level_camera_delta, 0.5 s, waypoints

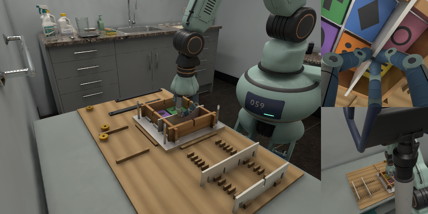R 78 370 661, -2 100 5, 54 5 -84, 4, tips 0 -12 146, 7 5 144, -7 5 144. Base. Camera 446, 0 46 89, 100 1 0

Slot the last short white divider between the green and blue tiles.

R500500500500500500512t500495501i507503501m493503501 B500500500
